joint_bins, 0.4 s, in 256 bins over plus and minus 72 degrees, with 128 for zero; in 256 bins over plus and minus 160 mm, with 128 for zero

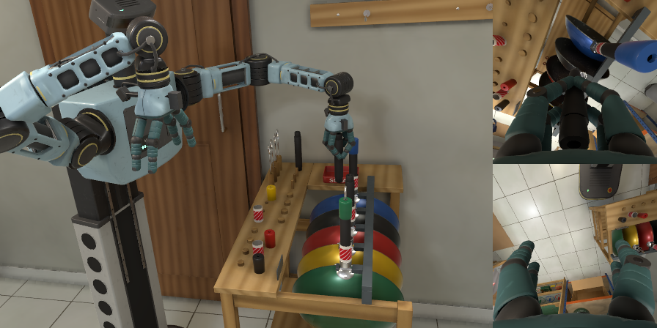R joints 153 60 -117 107 127 -109 -44, 370 -272 493, 0 0 -100, 0 100 0, 112, tips 19 -66 131, 19 66 131, -19 66 131, -19 -66 131. L joints 90 69 -94 87 -90 87 61, 495 415 224, -1 0 -100, 73 68 0, 0, tips 19 4 131, 19 -7 131, -19 -6 130, -19 5 130. Torso joints 736. Base. Camera 946 -973 847, -45 80 -40, 88 46 -8

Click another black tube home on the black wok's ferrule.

128 128 128 128 128 128 128 255 128 128 128 128 128 128 128 128 128 128 128 128 129 122 126 123 129 127 130 1 128 128 128 128 128 128 128 128 128 128 128 128 127 128 128 128
